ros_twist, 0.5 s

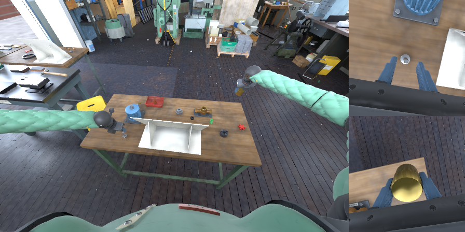R 901 -550 1026, 35 -13 -93, -16 -98 8, 53. L 635 329 944, 34 -7 -94, -20 -98 0, 42. Head -3 49. Camera 143 -5 1635, 65 -3 -76, -5 -100 0

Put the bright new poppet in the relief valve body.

right_twist: {linear: {x: 0.000, y: 0.000, z: 0.001}, angular: {x: 0.00, y: 0.00, z: 0.00}}
right_gripper: {position: 0.042}
left_twist: {linear: {x: 0.006, y: -0.002, z: -0.040}, angular: {x: 0.00, y: 0.00, z: 0.00}}
left_gripper: {position: 0.042}
head: {pan: 0.00, tilt: 0.00}
